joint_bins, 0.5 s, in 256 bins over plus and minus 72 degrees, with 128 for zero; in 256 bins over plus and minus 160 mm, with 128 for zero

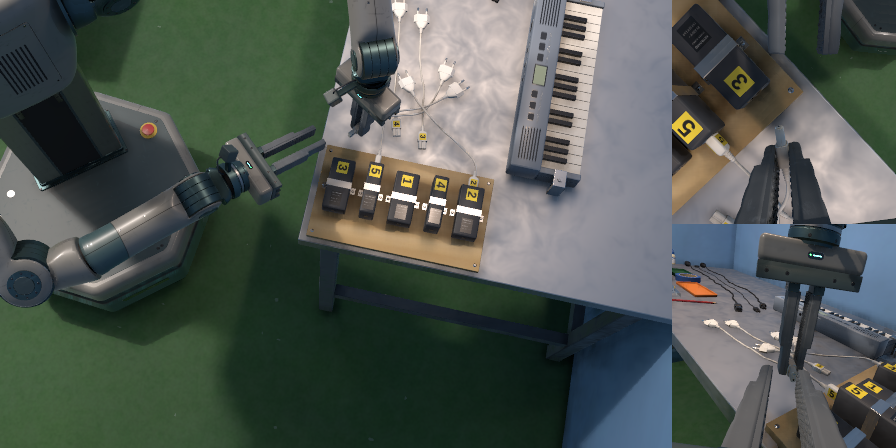R joints 51 -12 -83 85 -119 23 -14, 392 470 905, -9 97 -22, 99 10 4, 24. L joints -8 113 -25 115 104 -47 120, 395 574 867, 3 -7 -100, -97 -26 -1, 11. Torso joints 671. Camera 965 172 2430, -25 16 -95, 47 88 2

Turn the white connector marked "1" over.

129 123 126 120 134 124 123 48 141 126 119 128 140 126 106 0 128
